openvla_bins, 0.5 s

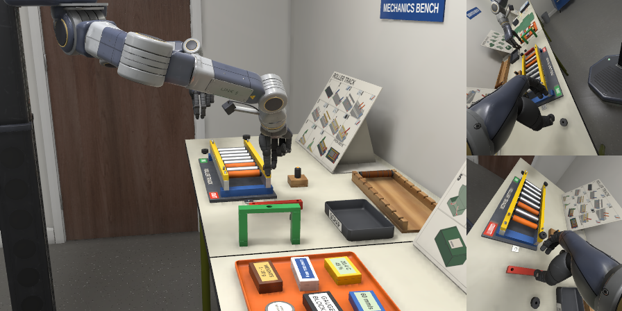R 92 29 1333, 1 96 27, 18 -27 95, 44, tips 15 17 125, 23 77 125, 6 77 125, -10 40 66, -21 39 59. L -122 -146 1806, 1 96 27, -28 -25 92, 44, tips 15 -17 124, 24 -76 125, 6 -76 125, -10 -41 66, -22 -39 59. Base. Camera 511, -2 -96 -28

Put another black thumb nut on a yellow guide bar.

140 146 115 128 142 133 118 128 128 128 128 128 128 128 128 128 128 128 128 128 128 128 129 135 133 127 105 122 117 128 128 128 128 128 128 128 128 128 128 128 128 128 128 128 128 128 128
